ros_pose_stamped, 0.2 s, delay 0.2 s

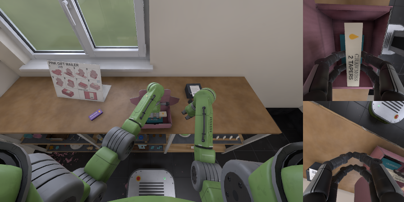R 466 -238 942, 20 0 -98, -43 90 -9, 0, tips 19 -8 146, 18 5 146, -18 5 146, -18 -8 146. L 502 -21 884, -1 0 -100, -100 -3 1, 29, tips 18 22 146, 18 -23 146, -18 -22 146, -18 22 146. Base. Head 0 54. Camera 107 -2 1599, 58 0 -81, 0 -100 0
right_pose: {position: {x: 0.4663, y: -0.2383, z: 0.9422}, orientation: {x: -0.224, y: 0.969, z: -0.023, w: 0.096}}
right_gripper: {position: 0.0000}
right_thumb: {thumb_x: 0.0186, thumb_y: -0.0084, thumb_z: 0.1458}
right_index: {index_x: 0.0184, index_y: 0.0047, index_z: 0.1462}
right_middle: {middle_x: -0.0184, middle_y: 0.0054, middle_z: 0.1457}
right_ring: {ring_x: -0.0184, ring_y: -0.0076, ring_z: 0.1457}
left_pose: {position: {x: 0.5023, y: -0.0214, z: 0.8836}, orientation: {x: 0.716, y: -0.698, z: -0.003, w: 0.004}}
left_gripper: {position: 0.0288}
left_thumb: {thumb_x: 0.0185, thumb_y: 0.0217, thumb_z: 0.1460}
left_index: {index_x: 0.0184, index_y: -0.0230, index_z: 0.1459}
left_middle: {middle_x: -0.0184, middle_y: -0.0224, middle_z: 0.1459}
left_ring: {ring_x: -0.0184, ring_y: 0.0225, ring_z: 0.1458}
base: {forward: 0.0000, left: 0.0000, turn_left: 0.000}
head: {pan: 0.001, tilt: 0.949}

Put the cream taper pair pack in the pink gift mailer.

right_pose: {position: {x: 0.4654, y: -0.2380, z: 0.9427}, orientation: {x: -0.224, y: 0.969, z: -0.023, w: 0.096}}
right_gripper: {position: 0.0002}
right_thumb: {thumb_x: 0.0186, thumb_y: -0.0055, thumb_z: 0.1454}
right_index: {index_x: 0.0184, index_y: 0.0012, index_z: 0.1448}
right_middle: {middle_x: -0.0184, middle_y: 0.0020, middle_z: 0.1446}
right_ring: {ring_x: -0.0184, ring_y: -0.0040, ring_z: 0.1447}
left_pose: {position: {x: 0.5022, y: -0.0208, z: 0.8379}, orientation: {x: 0.716, y: -0.698, z: 0.002, w: 0.004}}
left_gripper: {position: 0.0138}
left_thumb: {thumb_x: 0.0185, thumb_y: -0.0035, thumb_z: 0.1348}
left_index: {index_x: 0.0184, index_y: 0.0116, index_z: 0.1292}
left_middle: {middle_x: -0.0184, middle_y: 0.0122, middle_z: 0.1291}
left_ring: {ring_x: -0.0184, ring_y: -0.0120, ring_z: 0.1289}
base: {forward: 0.0002, left: 0.0001, turn_left: 0.000}
